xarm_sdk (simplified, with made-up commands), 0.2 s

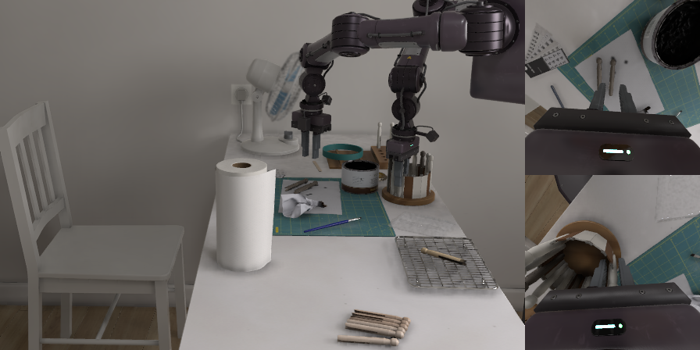R 318 62 65, 0 0 -100, 0 100 0, 21. L 584 117 110, 0 0 -100, -100 6 0, 25. Base. Camera -503 1811 687, 57 -76 -31, -80 -60 0
right.set_servo_cartesian([318.5, 61.8, 64.8, 179.8, 0.2, -179.8])
right.set_gripper_position(165)
left.set_servo_cartesian([584.2, 116.6, 110.0, 179.9, -0.3, -93.4])
left.set_gripper_position(192)
base.move(0.0, 0.0, 0.0)

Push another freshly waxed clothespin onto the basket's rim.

right.set_servo_cartesian([318.8, 61.8, 102.1, 179.8, 0.2, -179.9])
left.set_servo_cartesian([585.5, 143.6, 83.1, 180.1, -0.1, -93.1])
base.move(0.2, 0.1, 0.0)
